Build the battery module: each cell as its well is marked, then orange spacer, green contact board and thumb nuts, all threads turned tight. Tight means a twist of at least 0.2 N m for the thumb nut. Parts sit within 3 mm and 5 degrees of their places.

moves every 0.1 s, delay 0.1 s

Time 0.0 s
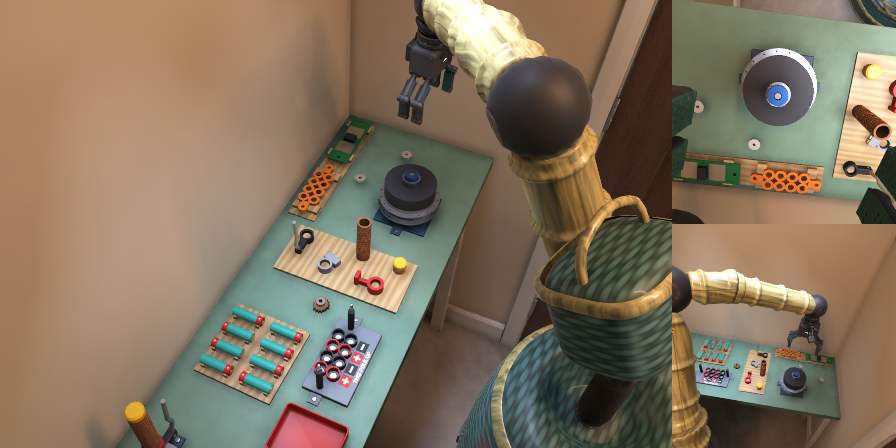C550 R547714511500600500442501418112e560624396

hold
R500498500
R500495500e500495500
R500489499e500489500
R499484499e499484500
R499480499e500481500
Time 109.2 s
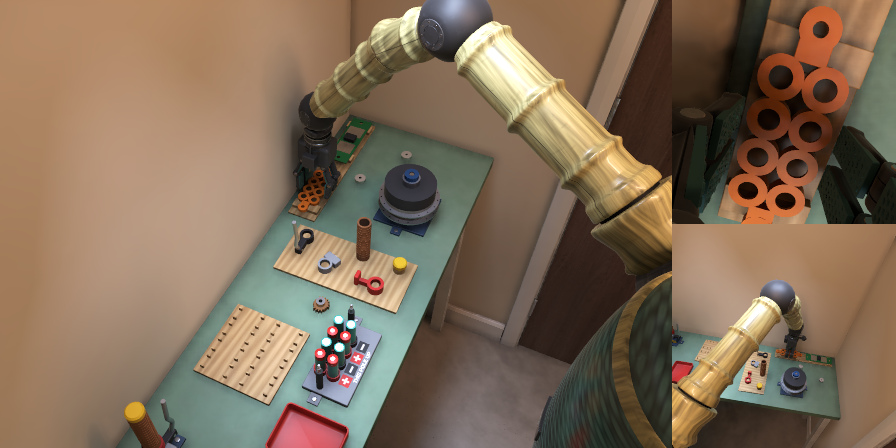C550 R489792529496600502590504457064e548645471

R500503500
hold
R500499499500500500484
hold
hold
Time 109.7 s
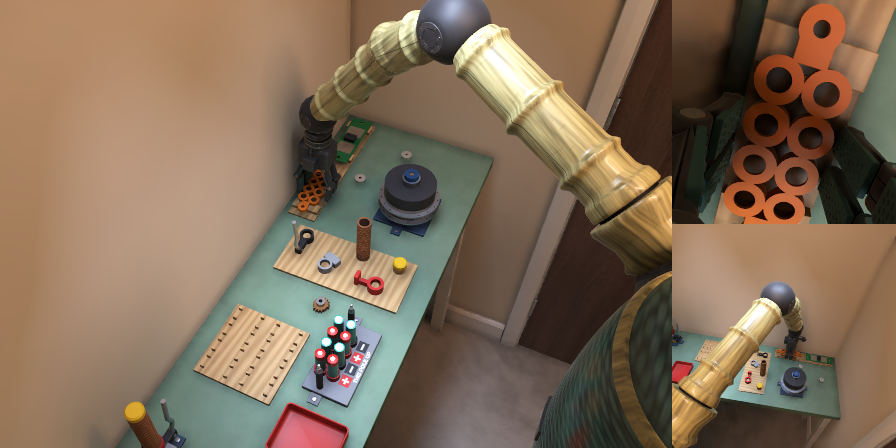C550 R489794530496600502590504457063e548646472

hold
hold
hold
R500495499501500500490
R500489499
R501480496500500500500
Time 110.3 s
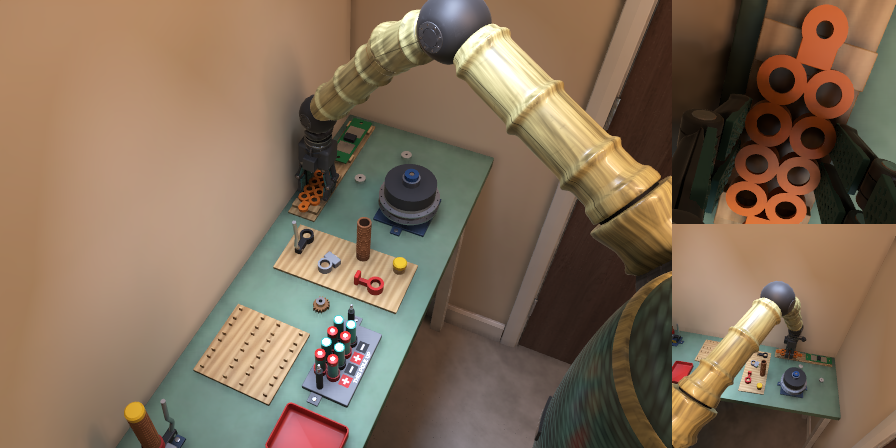C550 R489793530496600502590505457055e548645471

R501472493
R501463488
R502459482e505463483
R502459476e504461479
R503462471e504462478
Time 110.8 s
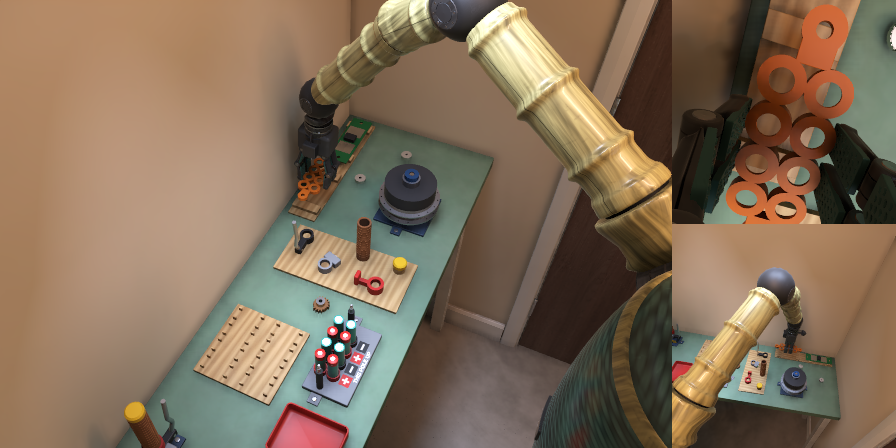C550 R490777525495600502590505457055e551630466

R503468465
R503476460
R503485454
R504491450
R504493449
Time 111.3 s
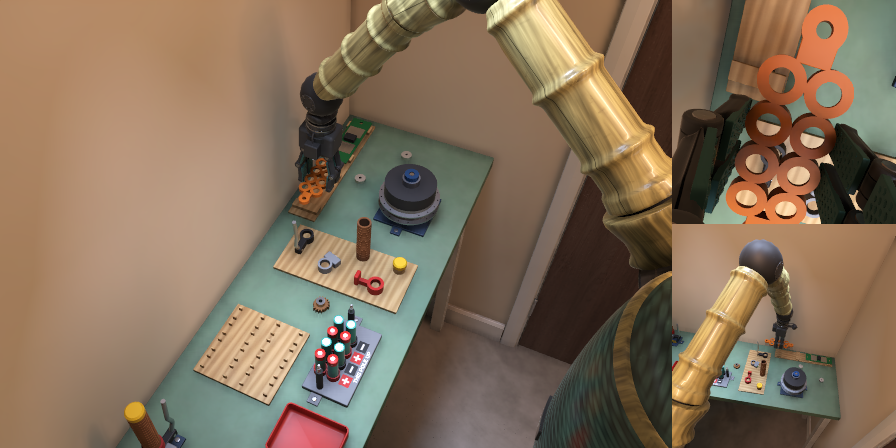C550 R492761502495600503590505457055e552608450

R504494448
R504495448e494482470
R504495449e494483469
R504494448e495483470
R504494448e496484470
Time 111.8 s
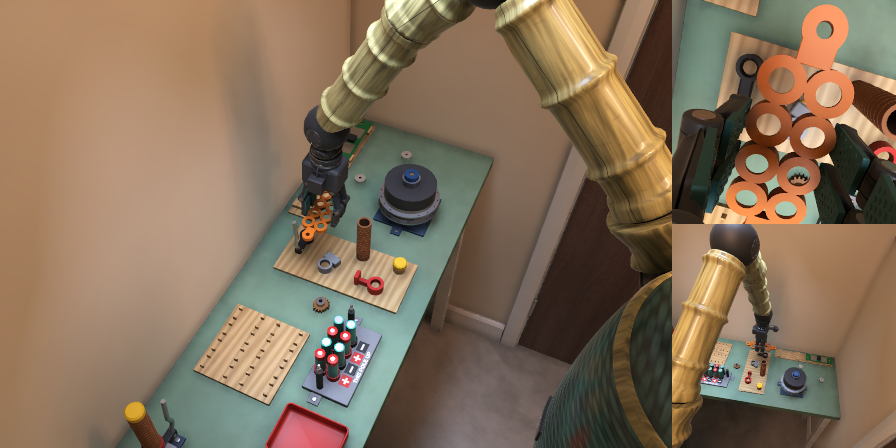C550 R495758476496600502590505457055e550600436

R505495449e497485470
R504494449e497486469
R504494449e497487468
R504495448e498488468
R505496449e498489468
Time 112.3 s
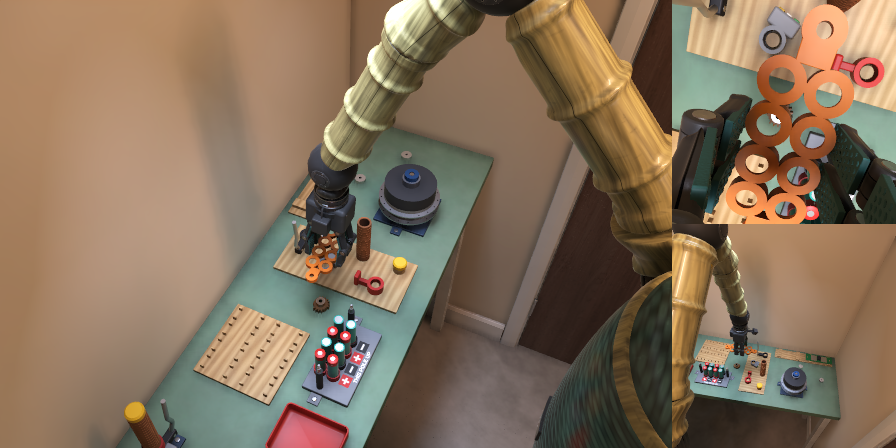C550 R497755448496600503590505457055e548591418

R504497450e498491469
R504503453e494496474
R504511458e489502479
R503521467499501500500e483511487
R502528475e479518495
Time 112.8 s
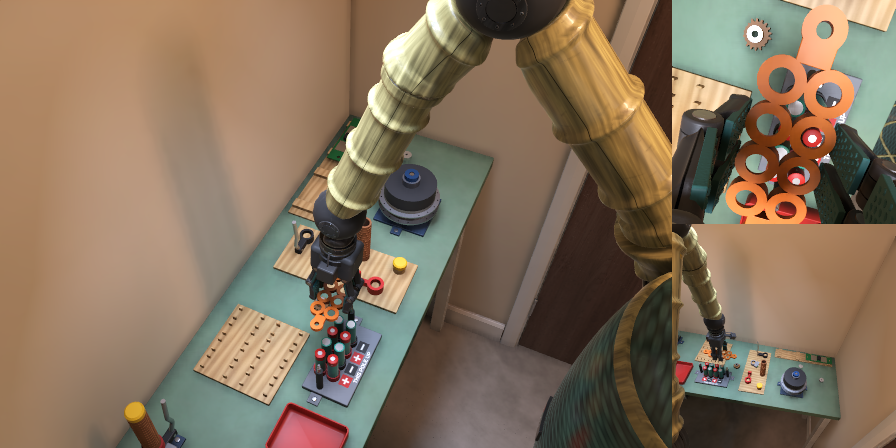C550 R500756421496600503590505457055e545588401

R501529483499500500500e480519501
R501525490e482518504
R501517495e488513504
R500510499
R500505500
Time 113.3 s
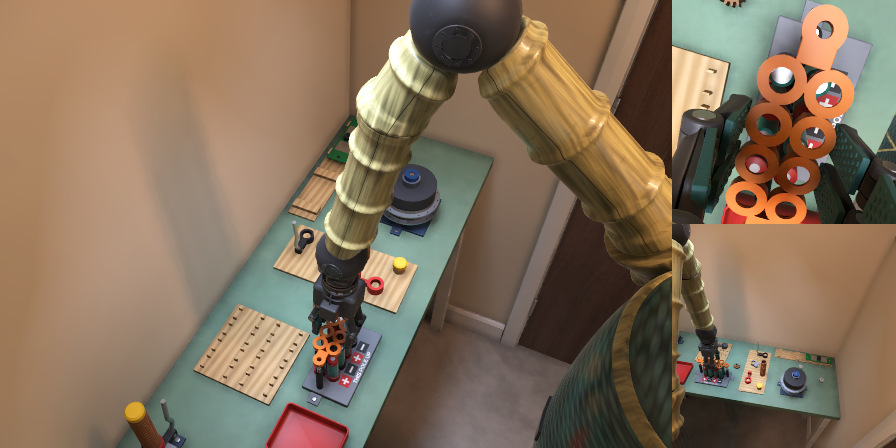C550 R501771412496600501590504457055e534598400

hold
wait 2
R500500500
R499501500
R498503500
R499504500
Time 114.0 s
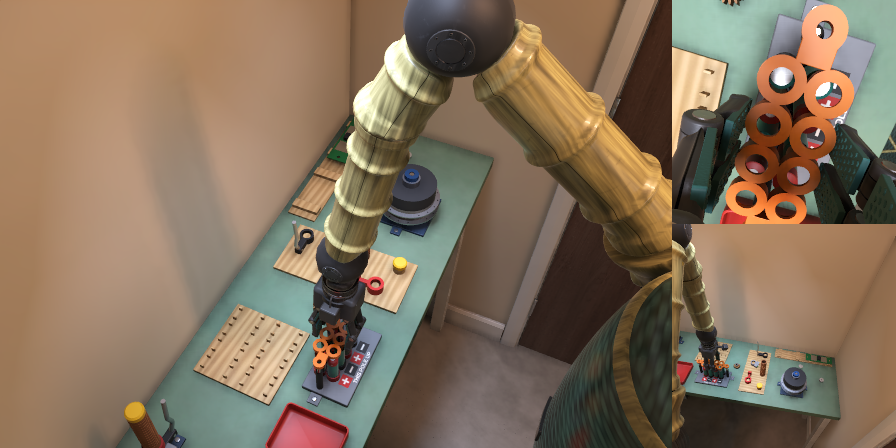C550 R501772413496600501590504457055e534598400

R499505500
R500505500
R500505500
R500505500
R500505500
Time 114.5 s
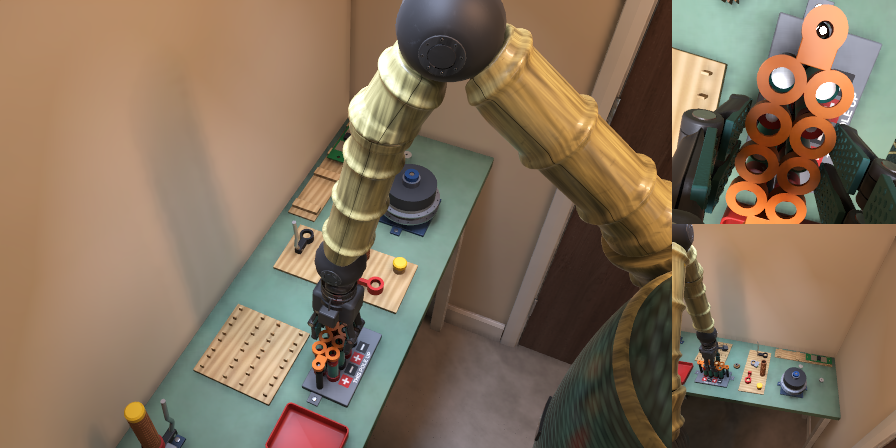C550 R500775413496600501590504457055e531601401

R500505500
R500505500
R500505500
R500505500
R499504500
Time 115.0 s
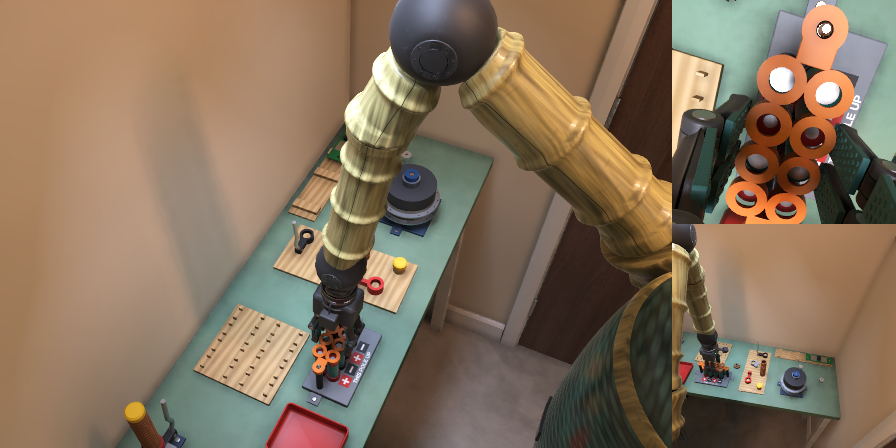C550 R500777413496600501590504457055e530603402

R500504500
R500503500
hold
hold
R500500500500500500511
R500498499
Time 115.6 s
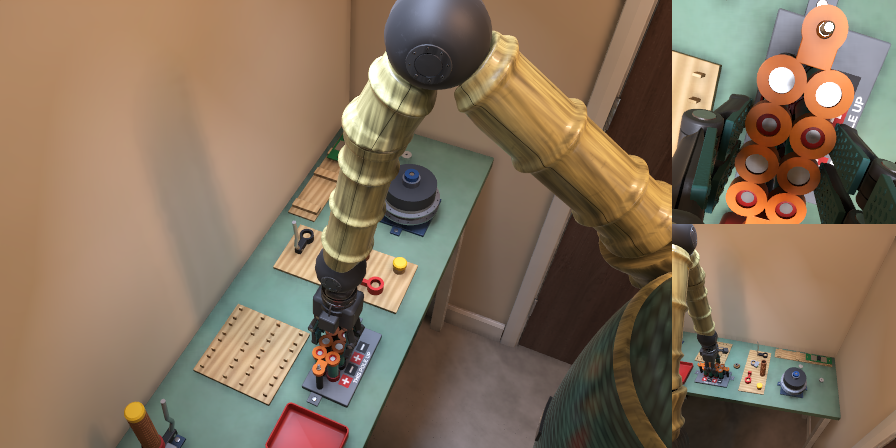C550 R500779413496600501590504457055e529604403

R500494499
R500488500
R500478505
R501470511
R502467520
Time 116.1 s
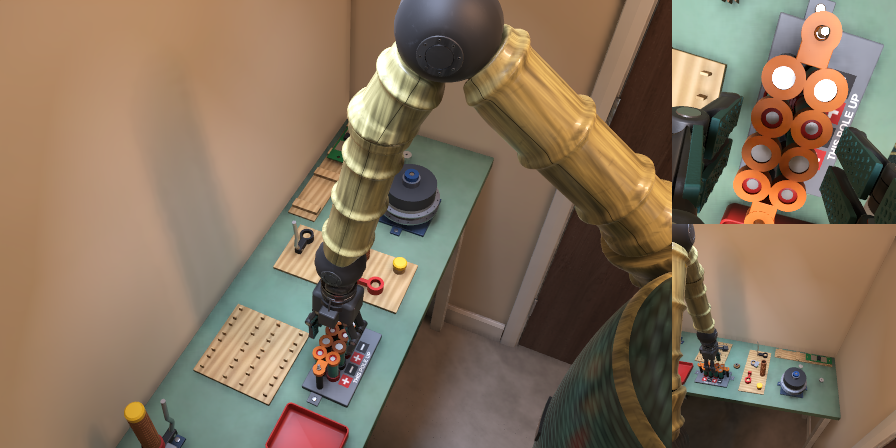C550 R500773413496600501590504457067e533600402

R503468528500500500480
R503475538e523485518
R504484545e518493525
R504492551e514500531
R505497554500500499500e512504533
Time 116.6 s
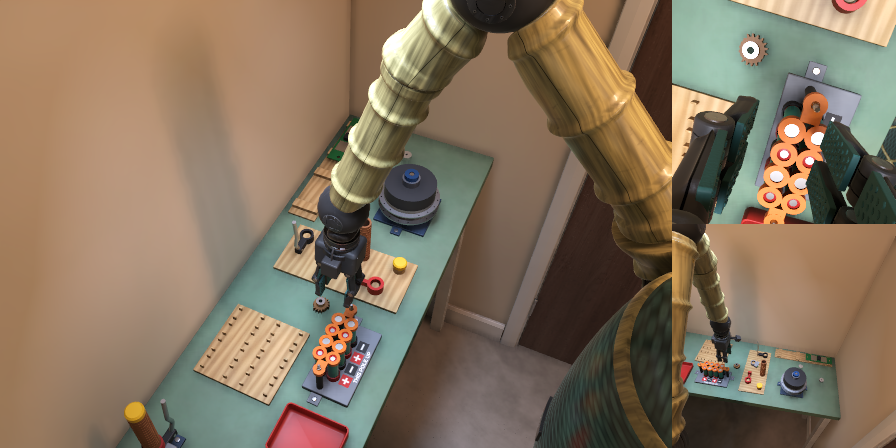C550 R502758431495600501590505457047e546590410

R505498554e511506533
R505498554e512507532
R505498554e512508531
R505498554500500499500e511509530
R505498554
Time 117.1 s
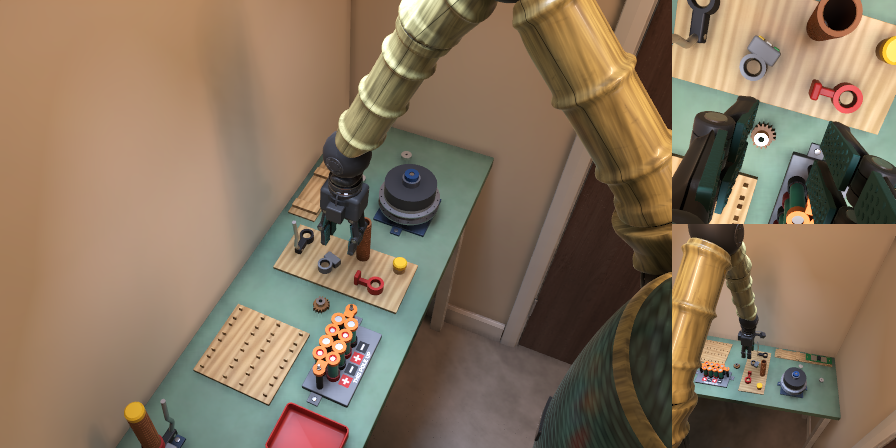C550 R504757461496600501590504457047e553593430

R505498554
R505497554
R505497553
R505498554e509514525
R504498554
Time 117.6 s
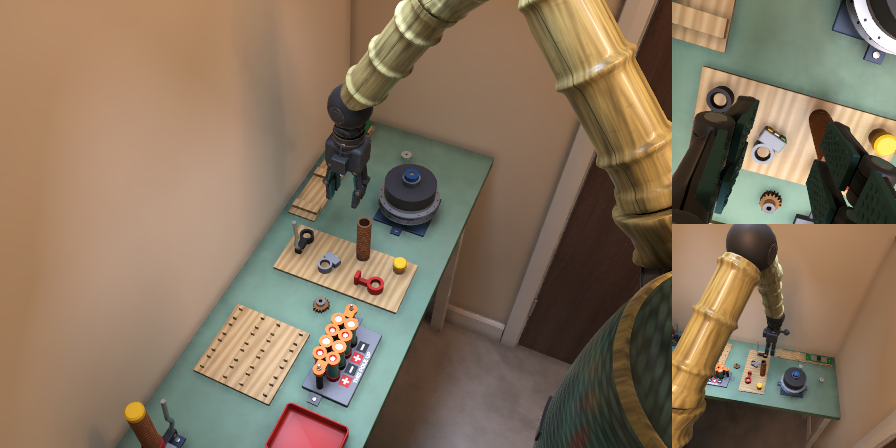C550 R507755492498600500590502457047e561599448

R504497554
R505498554
R506498554501500499500
R505498554
R504497554e506522523
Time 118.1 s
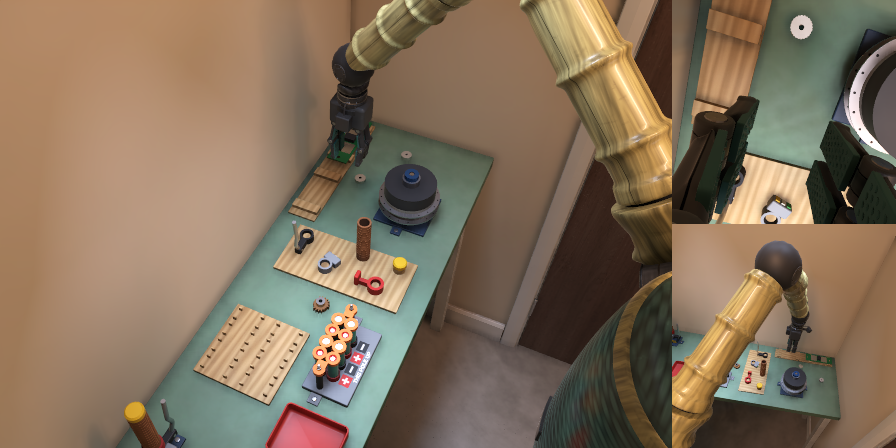C550 R509754522498600500590502457047e567609462

R505497553e506524523
R505499552500500500500e505527523
R505503551
R504511547
R503521541
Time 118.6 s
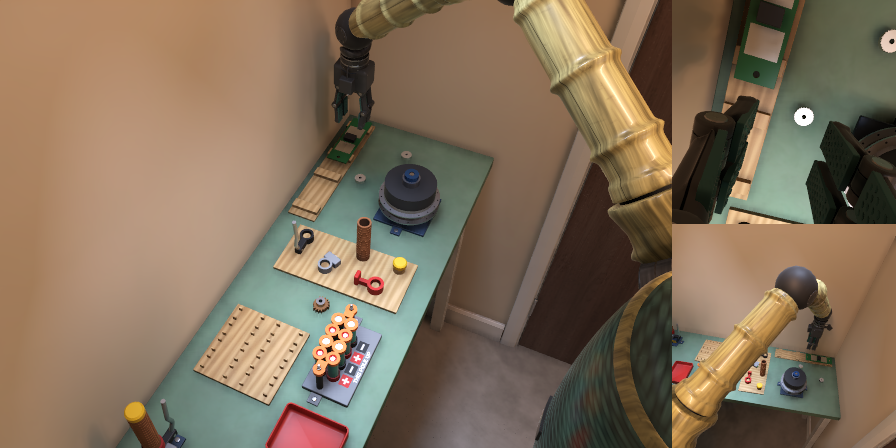C550 R512754552499600499590500457047e570624476

R503532534
R502539528501500500500
R501539521
R501535514
R500524506
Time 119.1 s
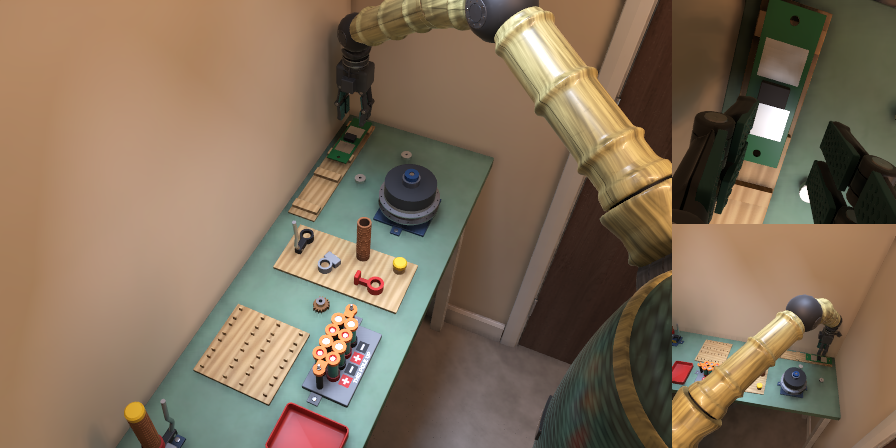C550 R513773572500600499590500457047e568652488

R500514501
R499505499
hold
hold
hold
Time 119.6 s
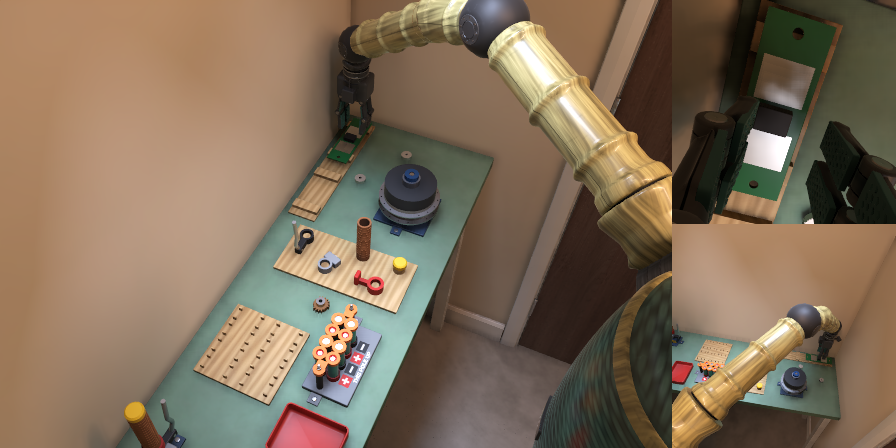C550 R513779573499600500590500457047e568655488

R499502500500500500496
R498505500
R497510500
R496514500
R496516501
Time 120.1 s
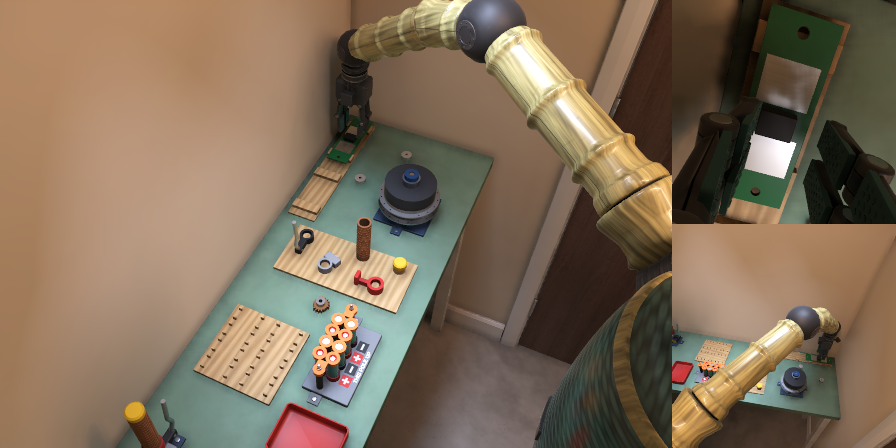C550 R512783573500600500590500457043e566659489

R496517500
R497514500
R498510500
R500505499
R501502499
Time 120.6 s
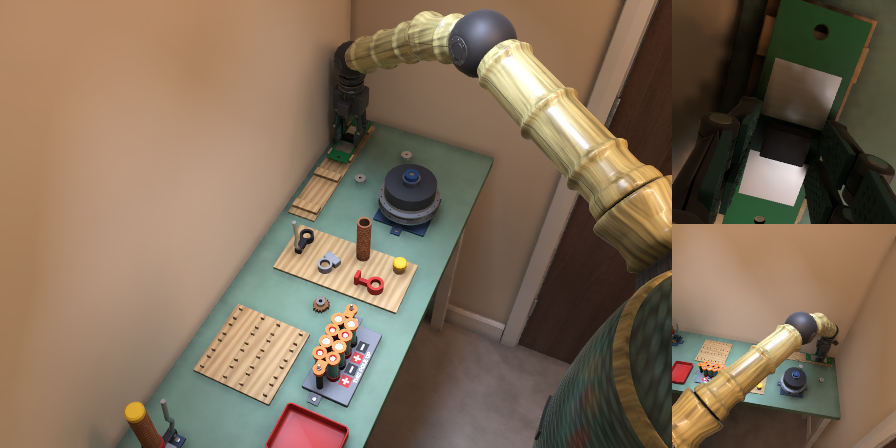C550 R511791574500600500590500457043e565666489

R500500499
R500500499500500499479
hold
hold
hold
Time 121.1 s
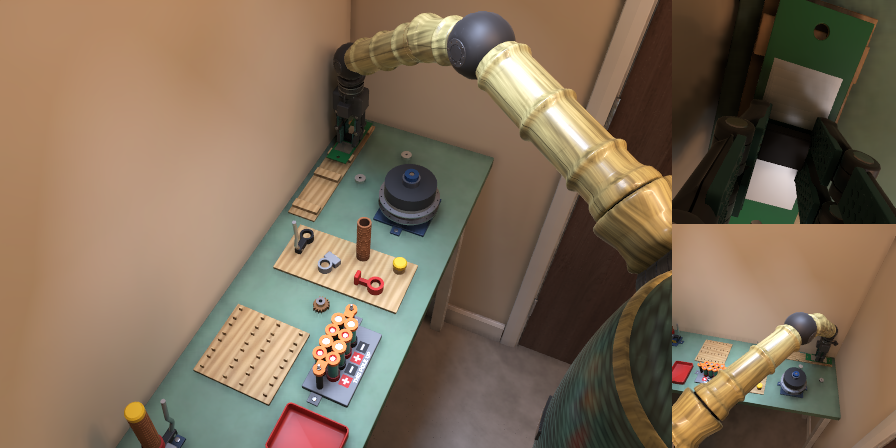C550 R511791574500600500590500457030e564666489

hold
hold
R500494499
R500488499
R499481494e500481495
R499477486e499472493
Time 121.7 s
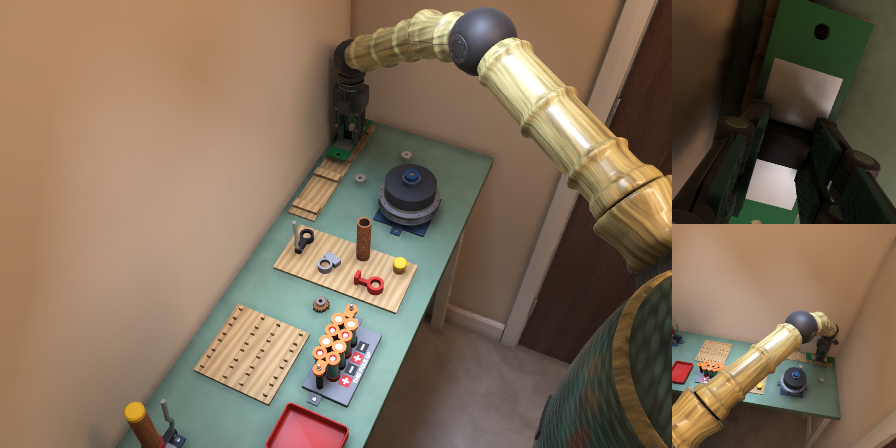C550 R511788574500600500590500457030e565664489

R497474476e500463490
R497475466e499457486
R496480457e497456482
R496483451e496457480
R496485448e494460478
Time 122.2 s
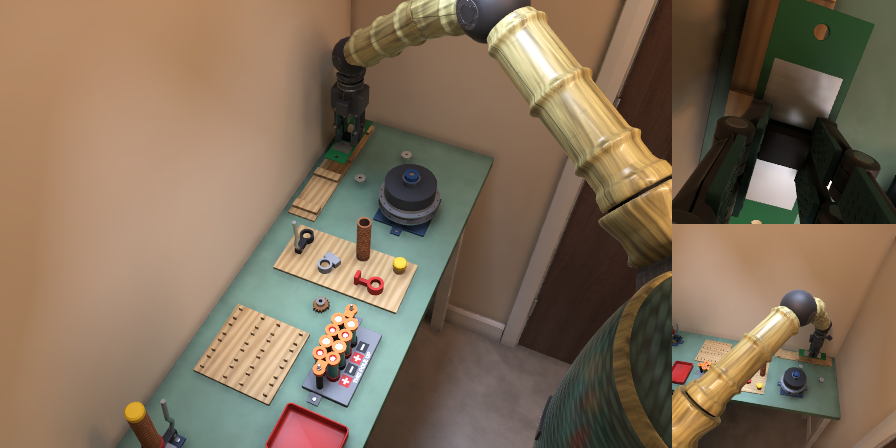C550 R510776556500600500590500457030e564644483

R496485447e494462476
R496485447e493465475
R495485447
R495486447
R495486447
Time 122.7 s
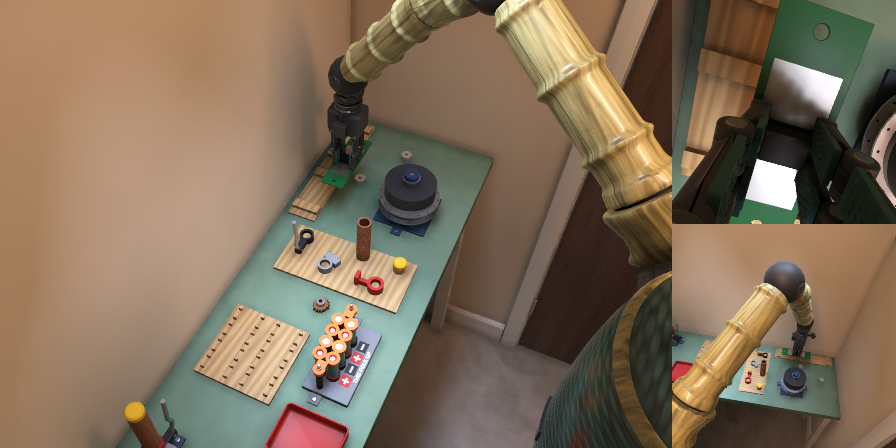C550 R508769528500600501590500457030e561622469

R495486448
R495485448
R496485447e492474469
R496485447e492475467
R496486448e493477468
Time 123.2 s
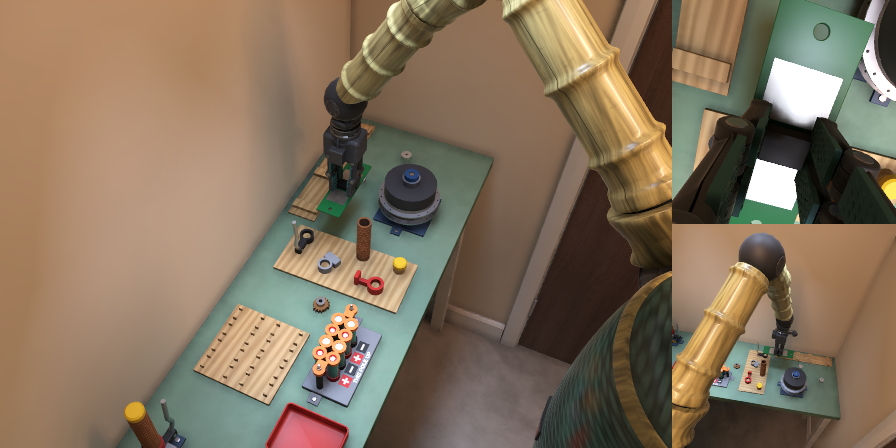C550 R506761499500600500590500457030e558607453

R495486448
R495486448
R496486448
R496485448
R495485449e497482464
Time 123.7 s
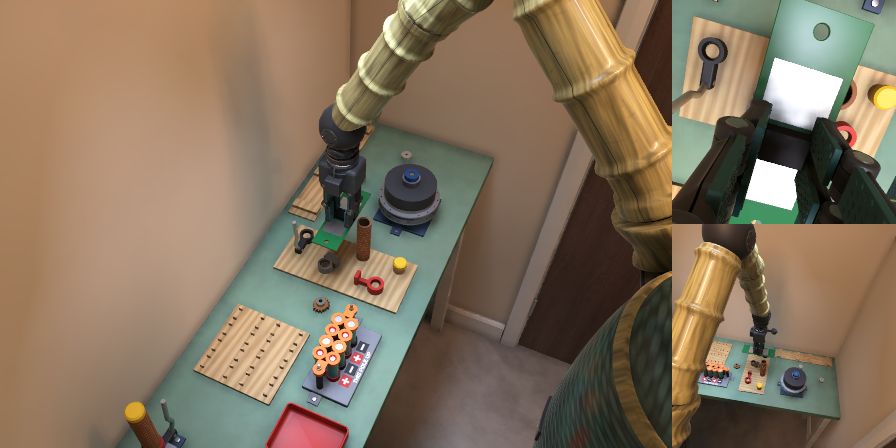C550 R504753470500600500590500457030e555594434

R496486449e497483463
R496486448
R495486448
R495487449
R496492452
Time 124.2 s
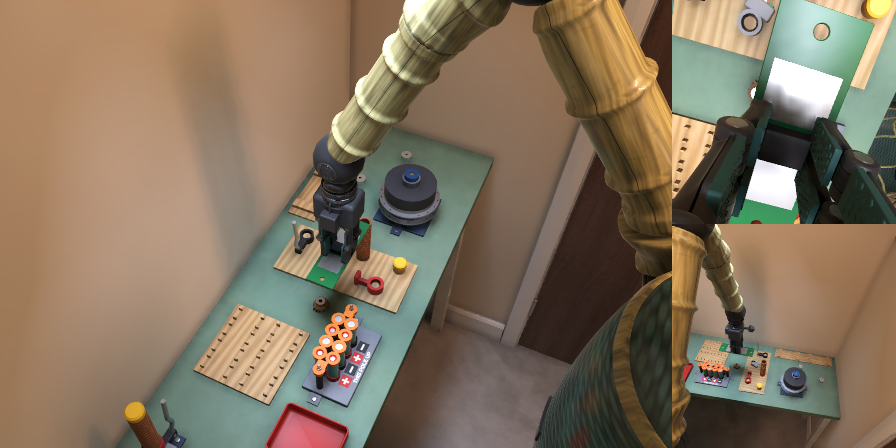C550 R502746442500600500590500457030e554585413

R496500455
R496513460e486504478
R497525465
R497535471
R498539478
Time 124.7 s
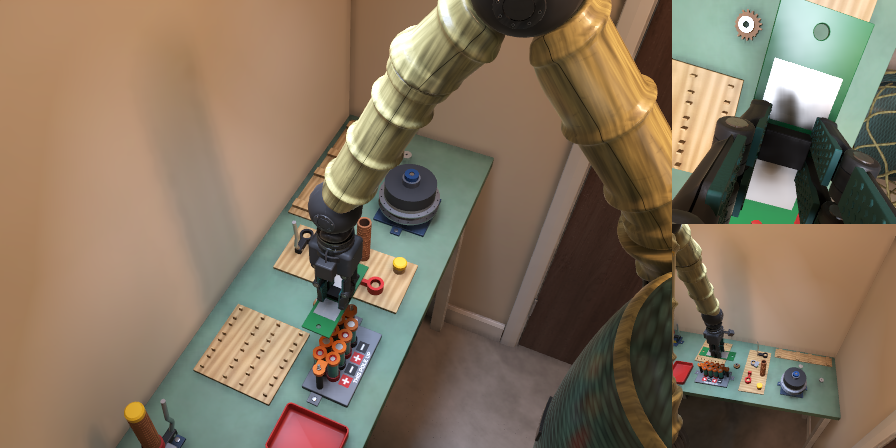C550 R500754418500600500590500457030e545587398

R499535485
R499528490
R500519494
R500511498
R500504500
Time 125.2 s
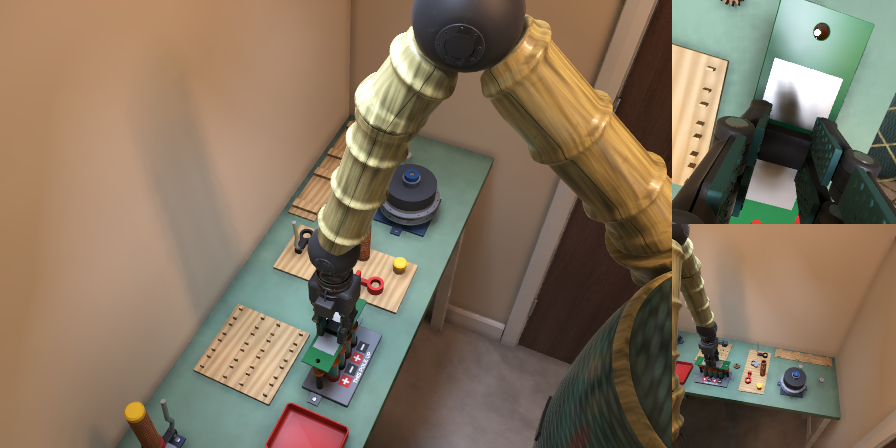C550 R500768413500600500590500457030e536596399

hold
hold
hold
hold
R500501500
R501503500
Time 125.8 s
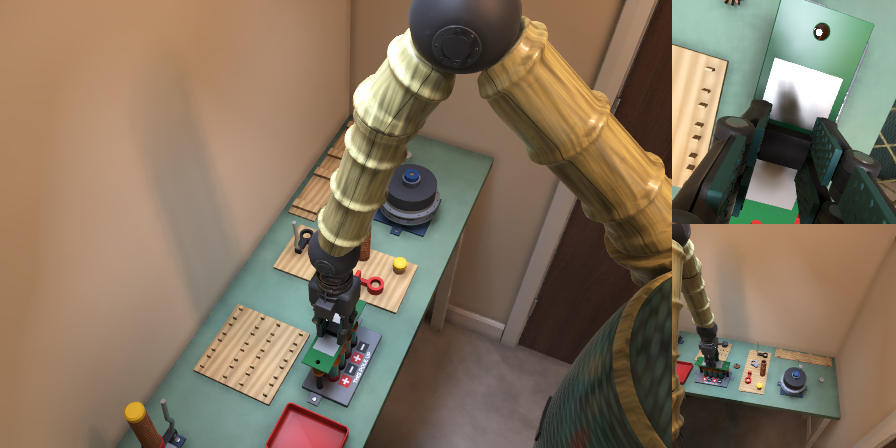C550 R500769413500600500590500457030e535597400

R501504500
R500505500
R500505500
R500505500
R500505499
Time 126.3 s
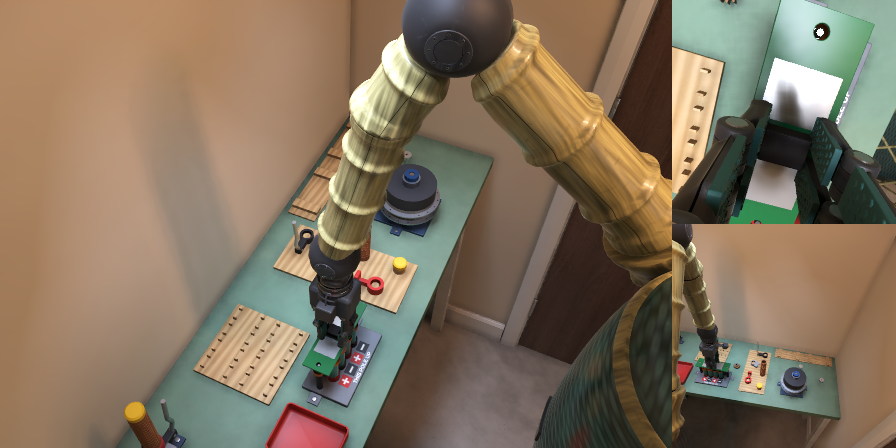C550 R500772413500600500590500457030e533598400

R500505499
R500505500
R500504500
R500503500
hold
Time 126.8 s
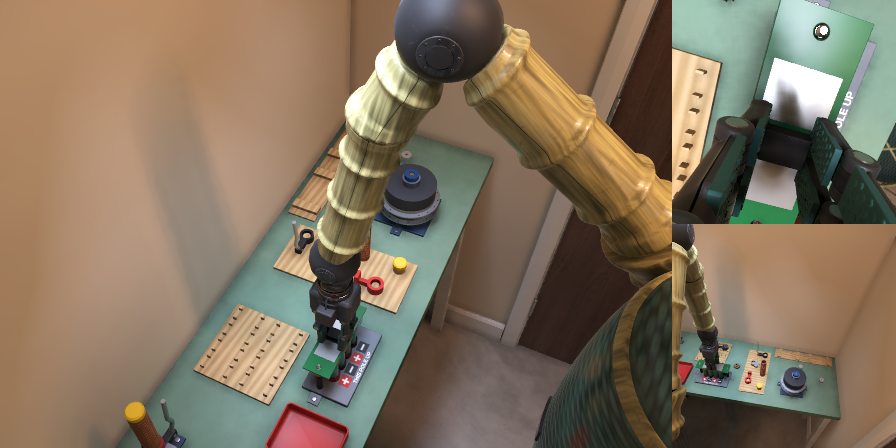C550 R500774413500600500590500457030e531601401

hold
R500500499500500500515
R500499499
R500494500
R500488501
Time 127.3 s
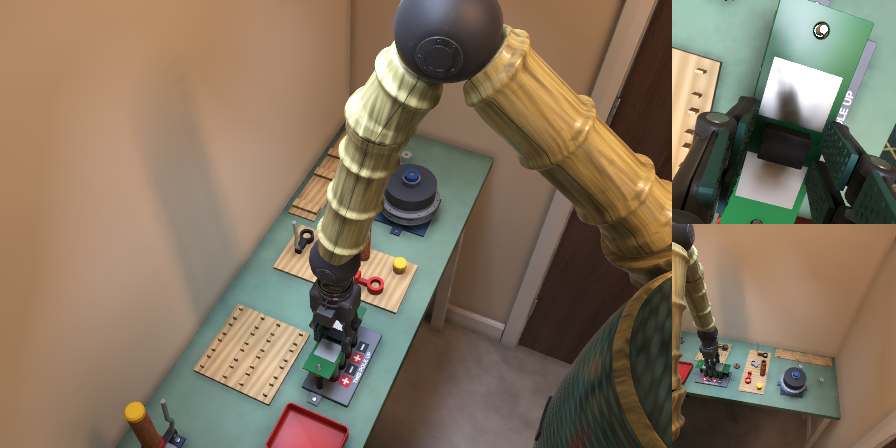C550 R500773413500600500590500457045e532600401

R502479504
R504472508e520479496
R506468517e525477500
R509469526
R511476535
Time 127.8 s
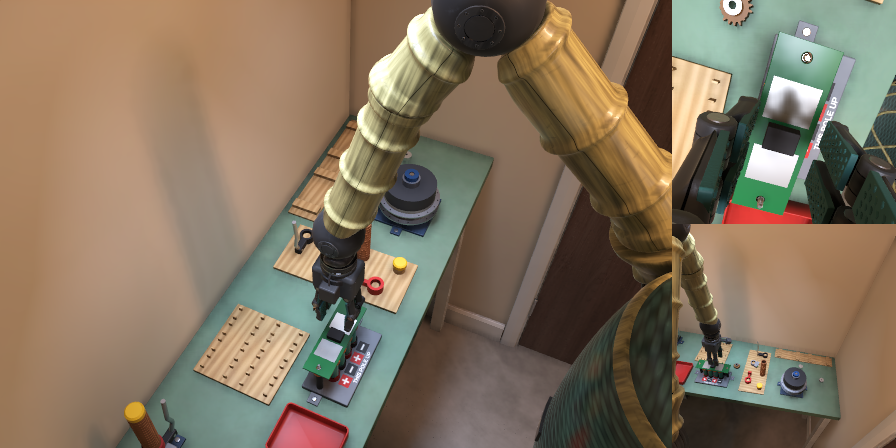C550 R502760418500600500590500457045e541592400

R513485542
R515494546
R516500549
R517502550e512504532
R517501550
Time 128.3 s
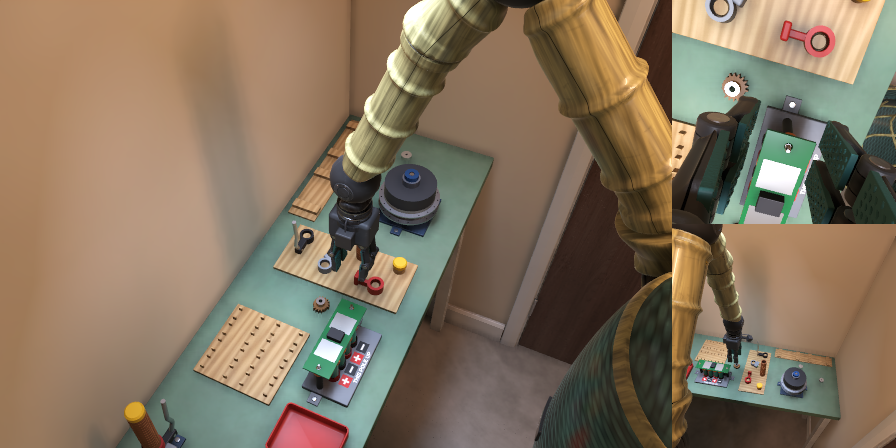C550 R511755446500600499590500457045e554588420

R516501550
R517501550
R517501551
R516501551e515507528
R516501550e514508527
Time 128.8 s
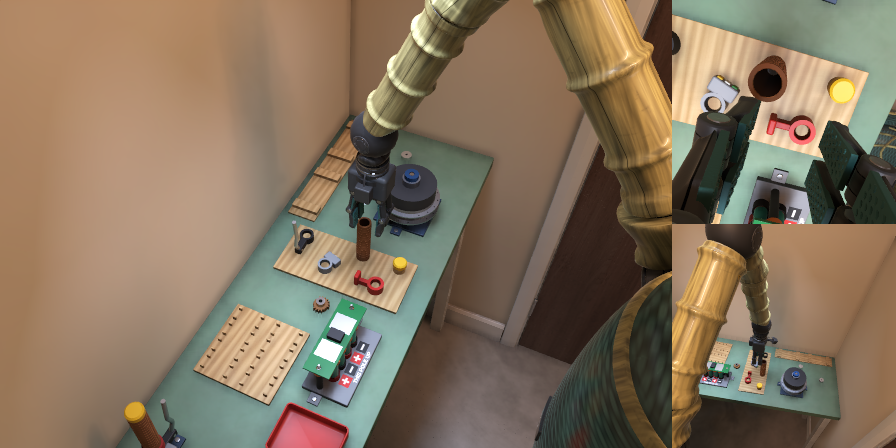C550 R520756475500600499590500457045e564591439

R516501550e516509527
R517502550e517510527
R517502550e517511527
R516501550e517512526
R516500550e518513525
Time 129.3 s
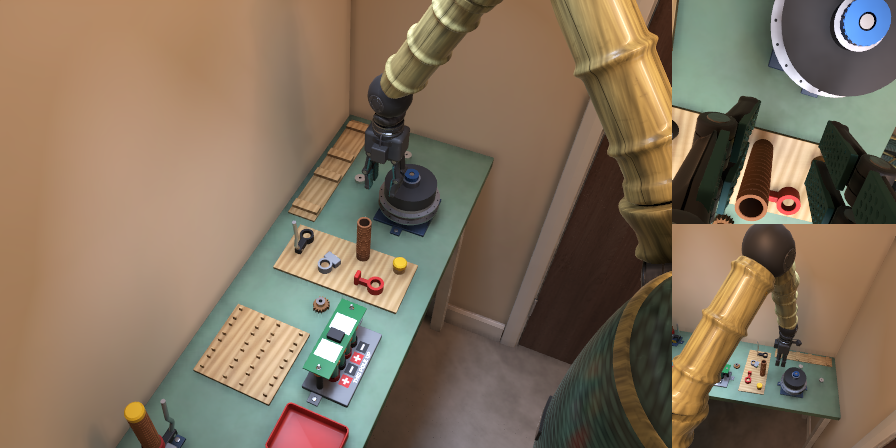C550 R528756500500600499590500457045e572596452

R517501550e518514525
R517501550e517515524
R517501550e516516524
R516501550e516517523
R515503549
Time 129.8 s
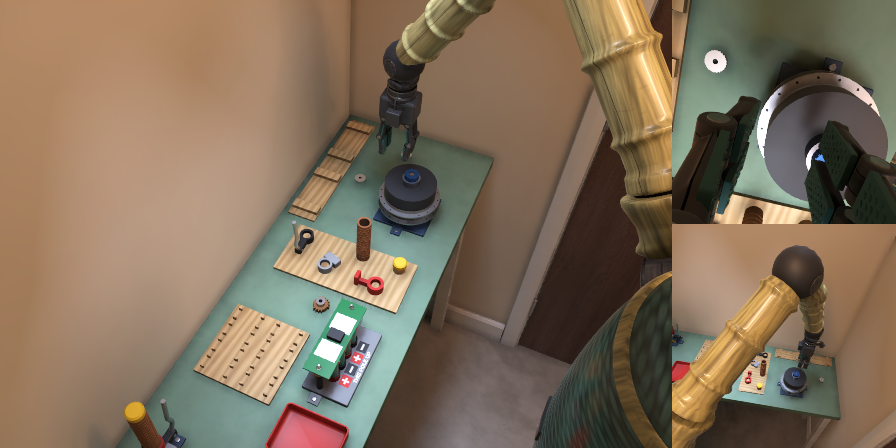C550 R537757529500600499590499457045e582605467

R515507546
R514515542
R512523538
R511533531501501500500
R509539525
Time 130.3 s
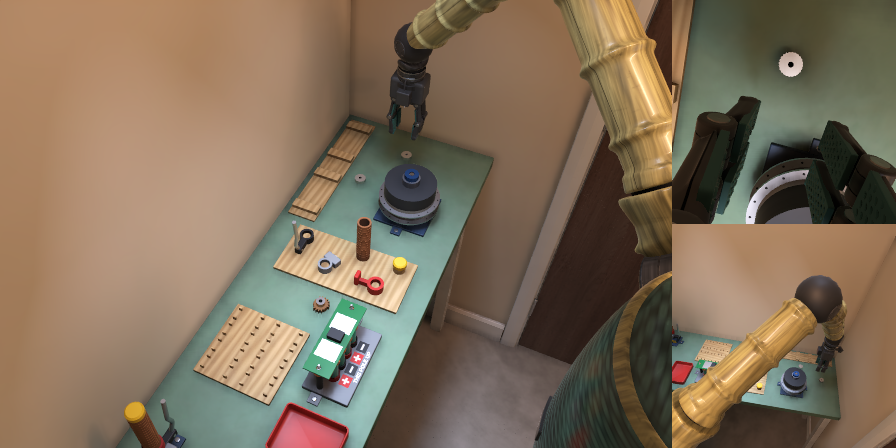C550 R545765553501600499590499457045e588619481

R506538518e496533517
R504532512e496528513
R501522506e497519508
R500513502501500501500e498511504
R500505499
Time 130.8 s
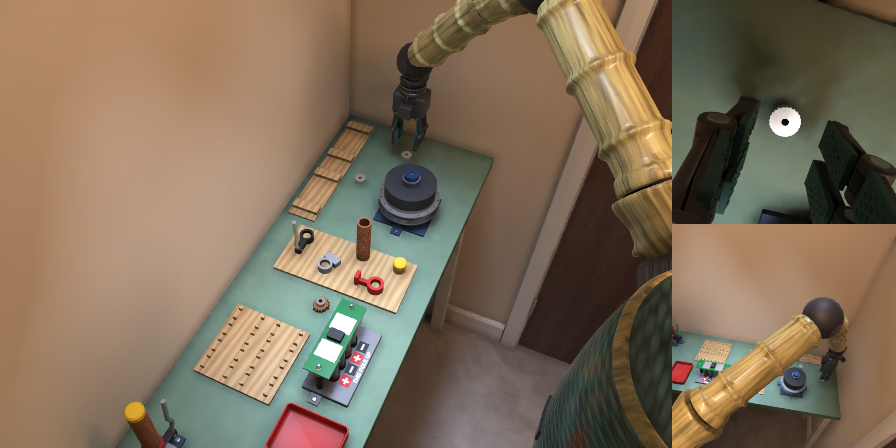C550 R548783561501600499590499457045e587636490

R500501498
hold
hold
R500502499500500500497
R500505499
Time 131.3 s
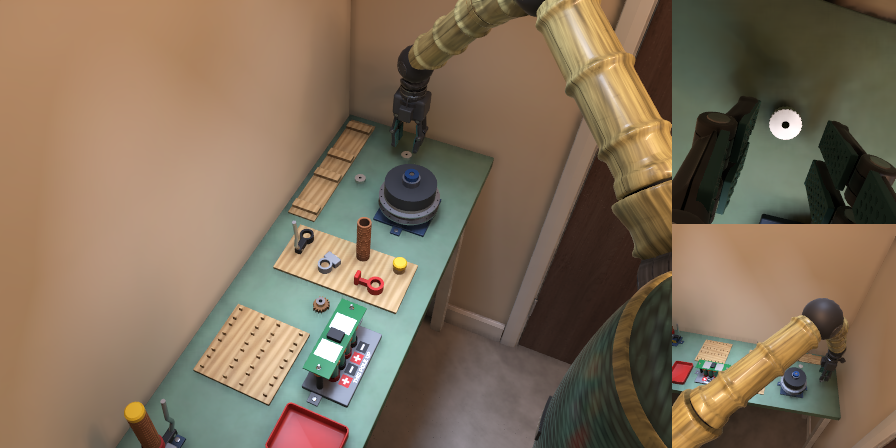C550 R548784561500600500590500457044e587637490

R500510499
R500513499
R500516499
R500516499
R501513499
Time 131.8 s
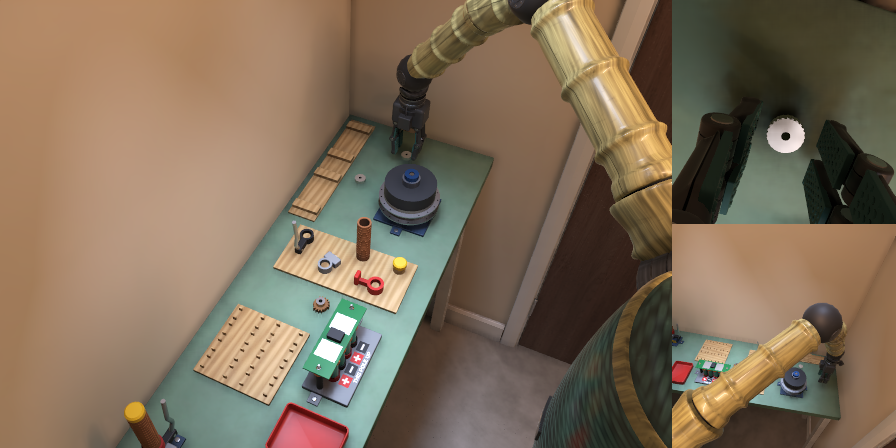C550 R548791561500600500590500457042e586642492

R500508499
R499505499
R499503499
hold
hold
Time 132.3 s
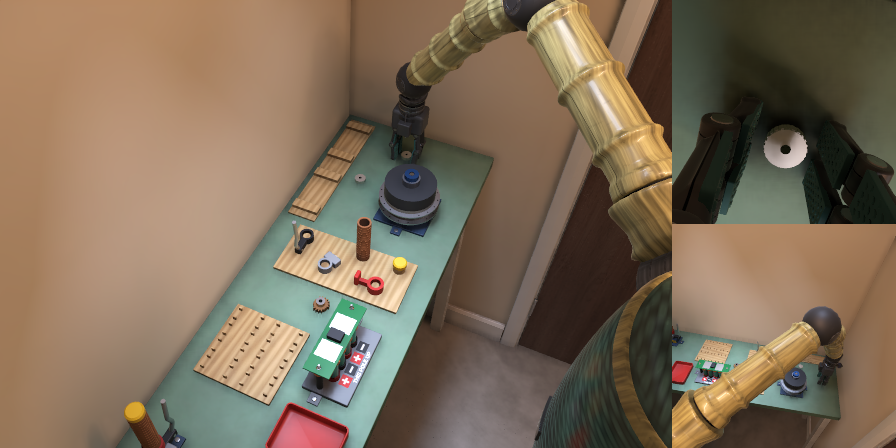C550 R548795561500600500590500457042e585646493

R501499499501500500476
hold
hold
hold
hold
hold
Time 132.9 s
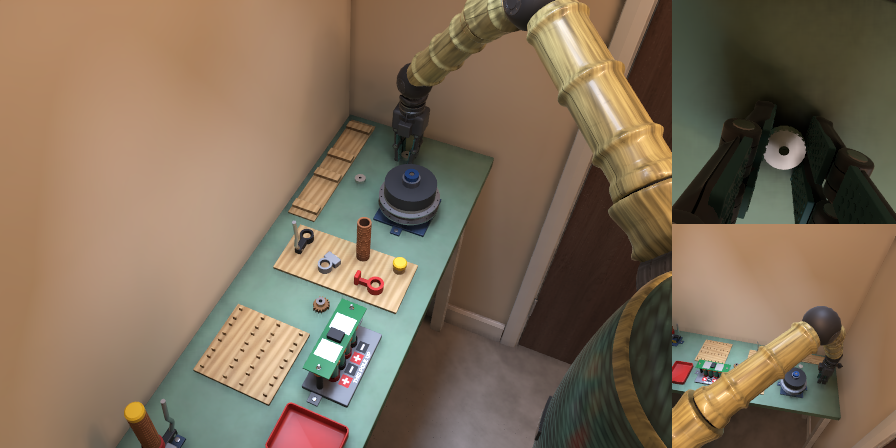C550 R548795561500600500590500457024e585645493

R499494499500500500490
R499487499
R499478496500498500500
R498470493500495500500
R496461488500492500500
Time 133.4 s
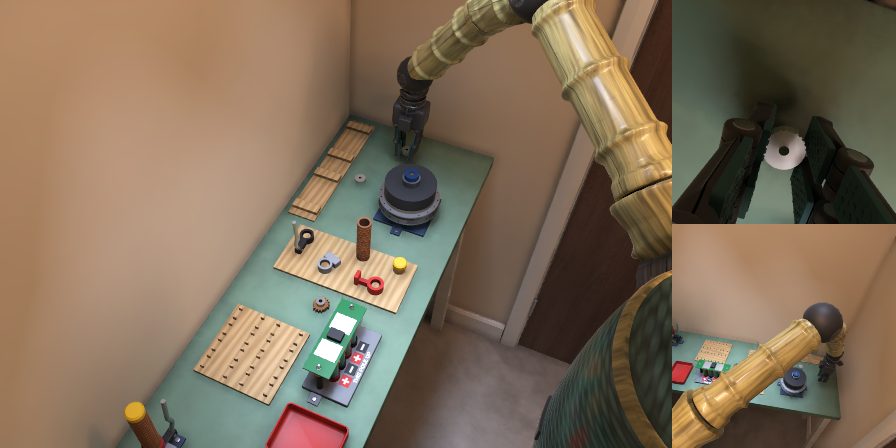C550 R548789560499600501591501459023e586641492

R495456482500489499500
R493453477499485499500e507460482
R493453474499483499500
R492457471500482500500
R491462468500482500500
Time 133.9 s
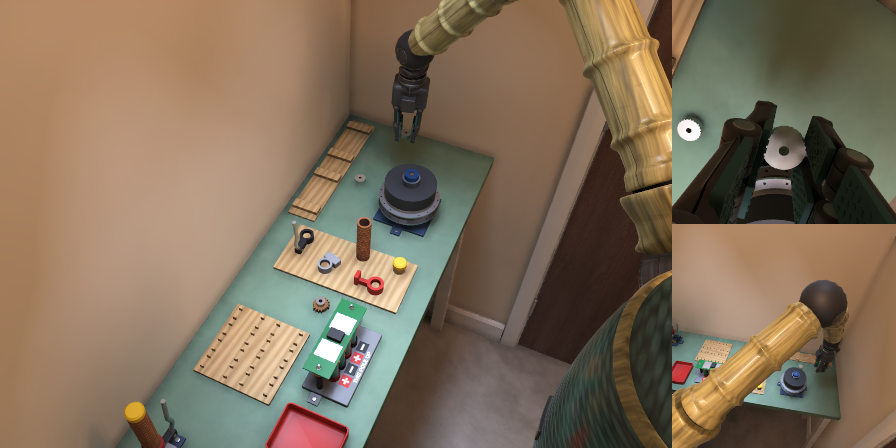C550 R544765549500600501599500484023e592620483

R489471464499482500500
R487481459499481499500
R486491453499481499500
R485497450499482500500e494484484
R485501448500482500500
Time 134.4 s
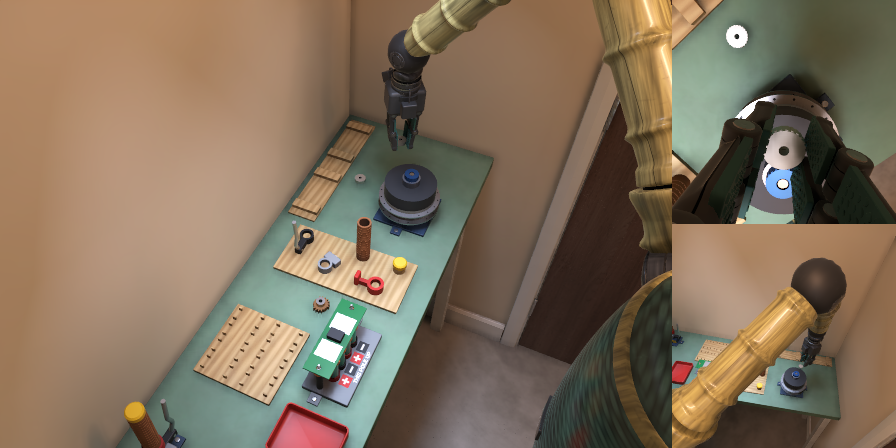C550 R538754526500600500598500519023e596605473

R485501448500482500500
R485502448499482500500
R485502448499482500500
R485502448499482500500
R485502448499482500500e485491484
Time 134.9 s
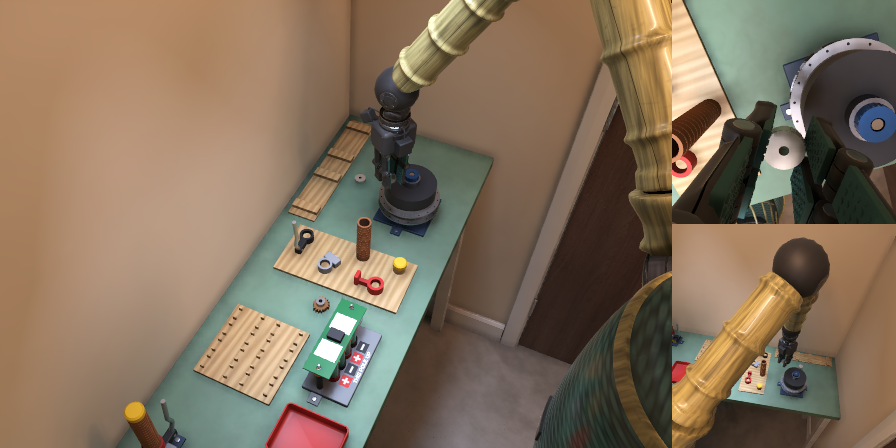C550 R530755498500600500586499552023e589598464

R485501448500482500500
R485501449500482501500
R485502449499482501500
R485502449499482500500
R485502449499482500500
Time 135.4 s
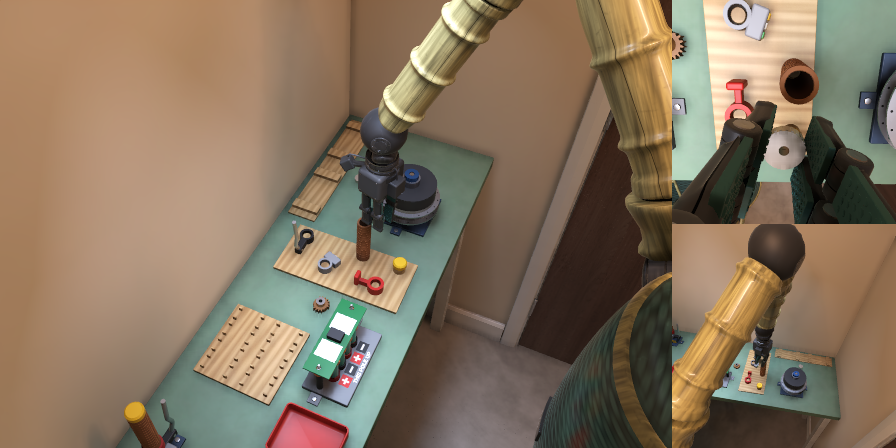C550 R521756466500600500560500580023e577593452

R485502448499482500500e477495479
R486502448500482500500e480498483
R485502449500483500500e484501489
R487505454499484500500e482503488
R488508461499486500500
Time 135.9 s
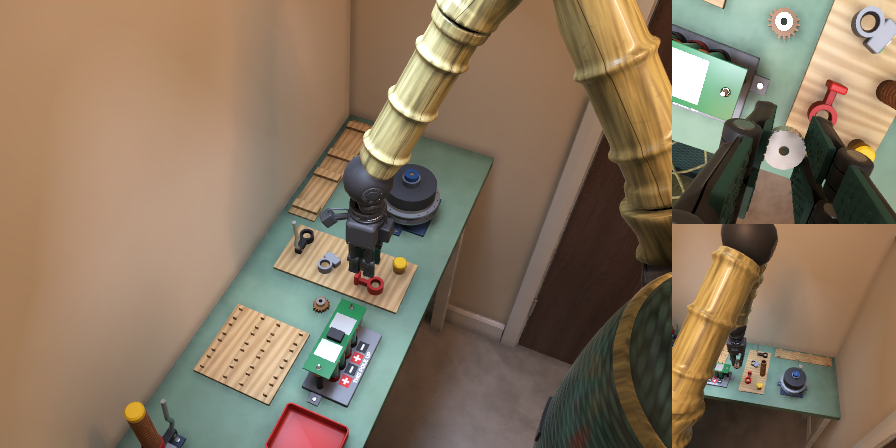C550 R514758441500600501533499595023e567592443

R491511470499490500500
R494511480499493501500
R497510491
R500508498500499500500
R500505500
